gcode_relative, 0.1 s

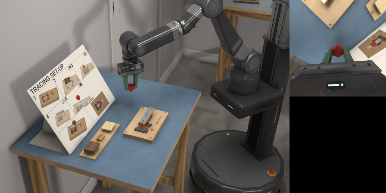R 681 -61 97, 0 -1 -100, 100 -1 0, 35. Base. Camera 1332 1294 1030, -39 -74 -55, -88 47 0

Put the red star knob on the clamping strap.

G91 G1 X0.7 Y15.3 Z2.2 A0.0 B0.0 C8.1 S25.3
